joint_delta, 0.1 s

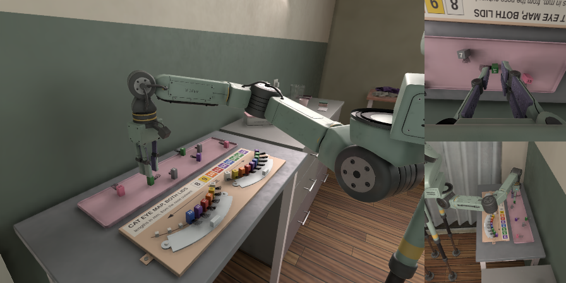R joints 30 100 -81 88 -80 99 -124, 758 141 55, -1 0 -100, -7 100 0, 24. Torso joints 556. Base. Camera 243 509 391, 56 -74 -38, -79 -61 1

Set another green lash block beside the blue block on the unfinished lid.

R503492493508493492503500 B500500500
